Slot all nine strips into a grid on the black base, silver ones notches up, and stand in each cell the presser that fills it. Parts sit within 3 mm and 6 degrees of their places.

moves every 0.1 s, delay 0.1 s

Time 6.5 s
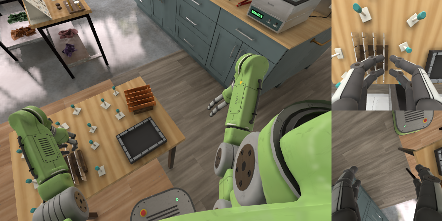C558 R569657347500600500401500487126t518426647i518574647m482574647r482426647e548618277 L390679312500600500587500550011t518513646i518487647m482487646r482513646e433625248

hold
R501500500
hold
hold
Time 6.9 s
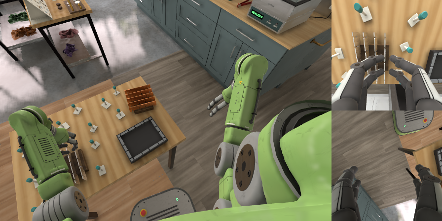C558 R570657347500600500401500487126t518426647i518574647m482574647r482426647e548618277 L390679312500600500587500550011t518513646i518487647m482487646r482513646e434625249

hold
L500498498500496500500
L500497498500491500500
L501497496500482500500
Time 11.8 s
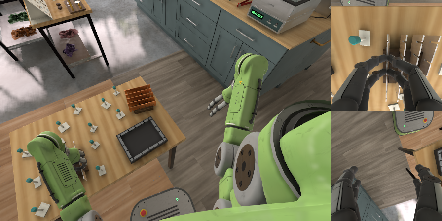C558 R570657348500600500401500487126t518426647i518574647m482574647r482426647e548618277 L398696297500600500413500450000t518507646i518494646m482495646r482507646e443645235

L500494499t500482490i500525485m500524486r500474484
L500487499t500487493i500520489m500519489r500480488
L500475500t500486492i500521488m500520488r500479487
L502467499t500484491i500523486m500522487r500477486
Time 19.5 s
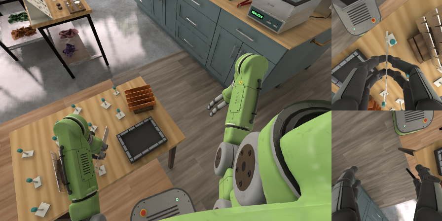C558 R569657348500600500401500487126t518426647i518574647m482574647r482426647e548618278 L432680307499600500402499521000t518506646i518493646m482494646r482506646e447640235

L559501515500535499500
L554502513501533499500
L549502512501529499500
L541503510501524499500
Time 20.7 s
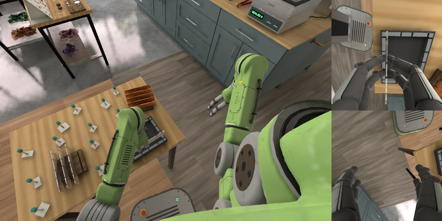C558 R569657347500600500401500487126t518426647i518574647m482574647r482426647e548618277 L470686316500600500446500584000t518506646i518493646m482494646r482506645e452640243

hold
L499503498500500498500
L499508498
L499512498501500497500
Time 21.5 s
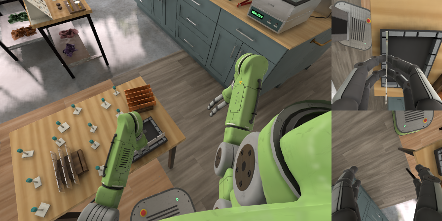C558 R569657347500600500401500487126t518426647i518574647m482574647r482426647e548618277 L470695316504600501446501584000t518506646i518493646m482494646r482506645e451643241

L499507499
L499503498
L498501497
L498501498
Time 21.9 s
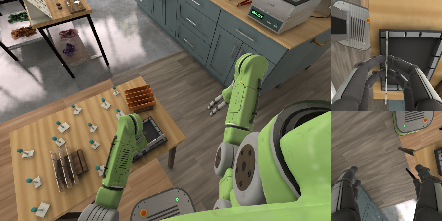C558 R569657347500600500401500487126t518426647i518574647m482574647r482426647e548618277 L469696316504600501446501584000t518506646i518493646m482494646r482506645e451643240

hold
L500502499500500501500
L501502499499500502500
L501503500499500502500
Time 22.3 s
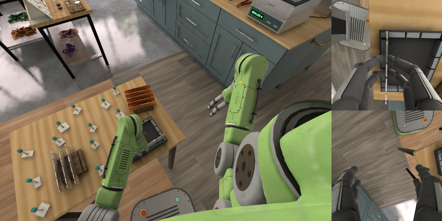C558 R569657347500600500401500487126t518426647i518574647m482574647r482426647e548618277 L470698316502600500446501584000t518506646i518493646m482494646r482506645e451643241

L501502500499500502500
hold
hold
hold
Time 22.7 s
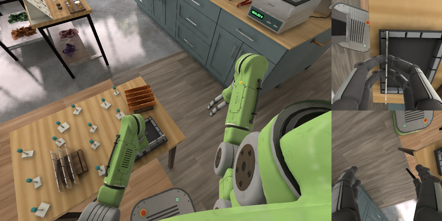C558 R569657347500600500401500487126t518426647i518574647m482574647r482426647e548618277 L470698316500600499446501584000t518506646i518493646m482494646r482506645e452643242

L500503499
L500506499t500482490i500527483m500527484r500474485
L500505499t500494497i500510496m500510496r500491496
L500502499t500501500i500499500m500499500r500501500
Lt500501500i500499500m500499500
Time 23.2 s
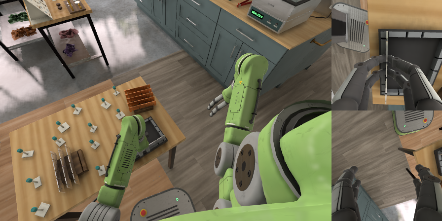C558 R569657347500600500401500487126t518426647i518574647m482574647r482426647e548618277 L470700316500600500446501584000t518507646i518493646m482493646r482508646e452643242

L499502499t500501500i500498500m500498500r500501500
Lt500502500i500498500m500498500r500502500
Lt500503500i500498500m500498500
hold
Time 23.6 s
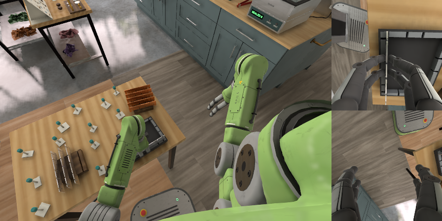C558 R569657347500600500401500487126t518426647i518574647m482574647r482426647e548618277 L470700316500600499446501584003t518509646i518490646m482490646r482509646e451643242

Li500498500m500498500r500502500
L500495498t500501500m500498500r500502500
L500489499t500501500r500502500
L500481499t500502500i500498500m500498500r500502500
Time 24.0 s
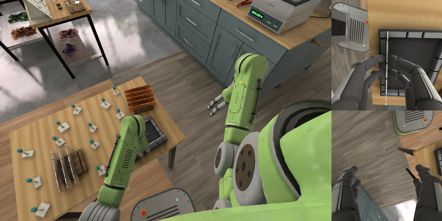C558 R569657347500600500401500487126t518426647i518574647m482574647r482426647e548618277 L470699316501600500446501584007t518511646i518488646m482488646r482511646e452643242

L499474499500501500500
L490474498500505500500
L476481497500512500500
L461489494499520500500
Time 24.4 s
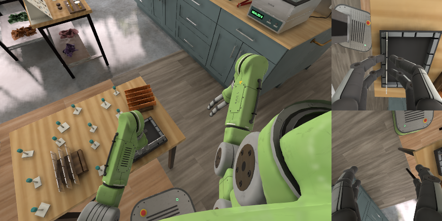C558 R569657347500600500401500487126t518426647i518574647m482574647r482426647e548618277 L466689316501600500452500588011t518513646i518487646m482487647r482513646e451641241

L450492493499526500500
L442494493500530500500
L438496492501532501500
L437497492501533501500
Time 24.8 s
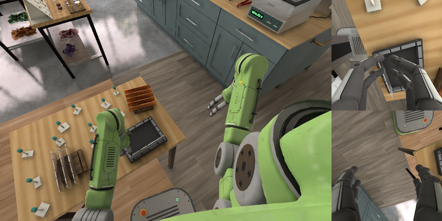C558 R569657347500600500401500487126t518426647i518574647m482574647r482426647e548618277 L447687314501600500485501599011t518513646i518487646m482487647r482513646e447639238

L436498492500533501500
L436500492500533501500
L436501492500534502500
L438501492501533501500
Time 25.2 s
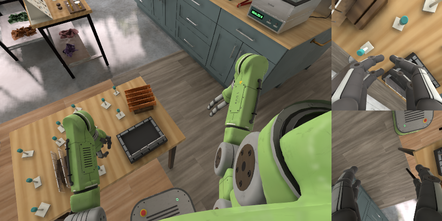C558 R569657348500600500401500487126t518426647i518574647m482574647r482426647e548618277 L421686311501600500531500595011t518513646i518487646m482487647r482513646e444636240

Re500501500 L441501493501531501500e485489511
L445502493500528501500
L451503494500525502500
L459505495500522501500
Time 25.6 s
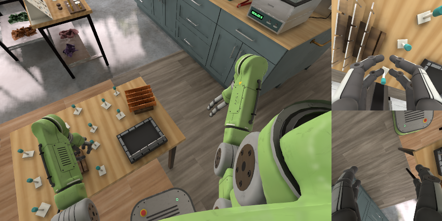C558 R570658347500600500401500487126t518426647i518574647m482574647r482426647e548619277 L396688308501600500570499571011t518513646i518487646m482487647r482513646e437633244

L465505495501519501500
L472505496501515501500
L478505497501512501500
L485505498500508501500
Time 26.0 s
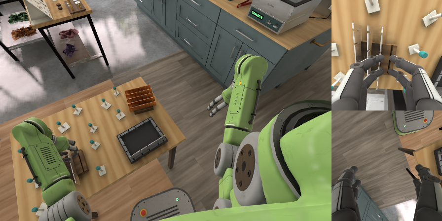C558 R570658347500600500401500487126t518426647i518574647m482574647r482426647e548619277 L385690307501600500583499555011t518513646i518487646m482487647r482513646e432632247

L492505498500504501500
L496503499500502501500
hold
hold
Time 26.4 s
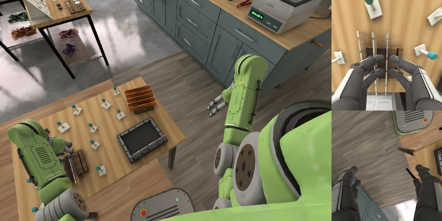C558 R570658347500600500401500487126t518426647i518574647m482574647r482426647e548619277 L381692307500600500587500550011t518513646i518487646m482487647r482513646e431632248

L501503499
L502507499
L502510499
L501511500
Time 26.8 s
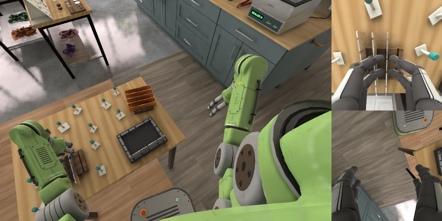C558 R570658347500600500401500487126t518426647i518574647m482574647r482426647e548619277 L382695307500600500587500550011t518513646i518487646m482487647r482513646e431632248

L500510500
L500508499t500498500i500502500m500503500r500498500
L500505499t500496500i500505500m500505500r500496500
L500503499
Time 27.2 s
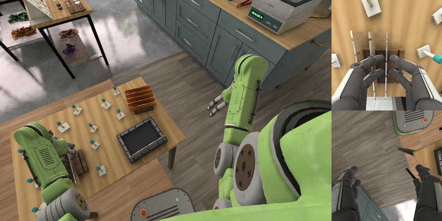C558 R570658347500600500401500487126t518426647i518574647m482574647r482426647e548619277 L382698307500600500587500550009t518512646i518487646m482488647r482512646e431633248

Lt500496500i500505500m500505500r500496500
Lt500496500i500505500m500505500r500496500
Lt500496500i500505500m500505500r500496500
Lt500496498i500507496m500508496r500493497
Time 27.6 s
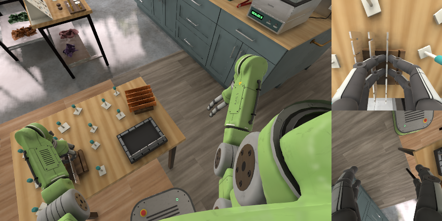C558 R570658347500600500401500487126t518426647i518574647m482574647r482426647e548619277 L381699307500600500587500550000t518508647i518492647m482492648r482509647e431633248

L500499499t500486492i500521487m500522487r500479488
L500494499t500477486i500532478m500533477r500468478
L500486499t500476485i500534476m500535475r500466476
L500475499i500533477m500534476r500467477
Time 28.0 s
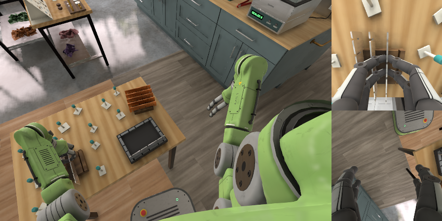C558 R570658347500600500401500487126t518426647i518574647m482574647r482426647e548619277 L382695307500600500587500550000t518506645i518494645m482494646r482507645e431633248

L501467499
L507469501500496500500
L516476503500491500500
L530484507500483499500
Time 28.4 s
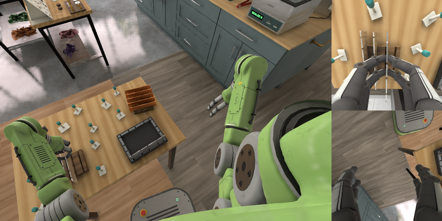C558 R570658347500600500401500487126t518426647i518574647m482574647r482426647e548619277 L386684308499600501582500557000t518506645i518494645m482494646r482507645e433630247

L543489510500476499500
L555493512499469499500
L560494513499466500500
L563496514500465499500
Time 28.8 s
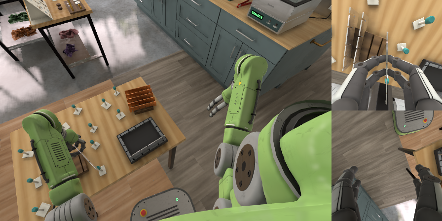C558 R570658347500600500401500487126t518426647i518574647m482574647r482426647e548619277 L405682312499600500555500583000t518506645i518494645m482494646r482507645e440632244

L564497514500464499500
L565499514500463499500
L563500515500464499500
L561501514501466499500
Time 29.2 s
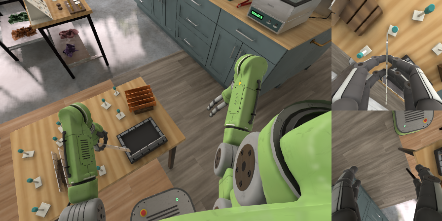C558 R570658347500600500401500487126t518426647i518574647m482574647r482426647e548619277 L434681319499600500502500600000t518506645i518494645m482494646r482507645e445635244

L558501513501467499500
L552502511500470499500
L546502510500474498500
L539504509500478498500
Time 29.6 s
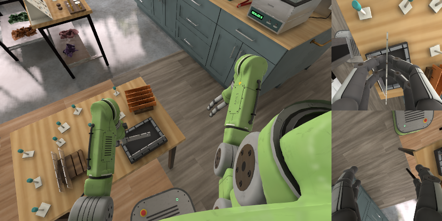C558 R569658347500600500401500487126t518426647i518574647m482574647r482426647e548619277 L454682323499600500462500593000t518506645i518494645m482494646r482507645e449637248

L533505508501481499500
L524507505501486499500
L517509503500490499500
L508509501500495499500
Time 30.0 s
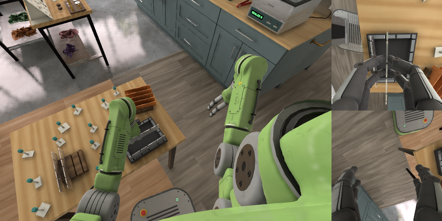C558 R569658347500600500401500487126t518426647i518574647m482574647r482426647e548619277 L463685325500600500447500585000t518506645i518494645m482494646r482507645e452639251

L502508500
hold
L499501499
hold
